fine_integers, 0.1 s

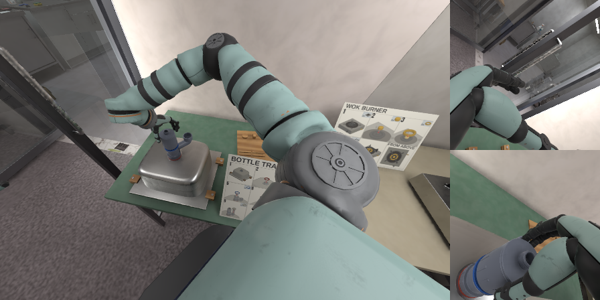R 521 -211 280, 0 0 -100, 15 -99 0, 69, tips 13 -2 105, 18 80 105, 4 80 105. L 480 150 433, 43 -90 10, -88 -39 27, 81, tips 13 10 103, 18 -89 104, 3 -89 105. Base. Head -46 49. Camera 73 -55 710, 42 -47 -78, -72 -70 4
52052,-21148,27965,31290,2412,-56,6929,1287,-203,10457,1772,7996,10529,380,7975,10520,48007,15040,43260,14923,-6776,13830,8060,1268,1026,10333,1784,-8898,10428,341,-8948,10526,0,0,0,-8021,8525

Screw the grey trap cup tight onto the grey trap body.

52058,-21114,27912,29848,9860,-149,6945,1327,-218,10453,1771,7989,10522,382,7994,10521,48033,15004,43204,14939,-6781,13834,8060,1267,1024,10334,1784,-8896,10429,341,-8945,10526,-5,-5,1,-8011,8520
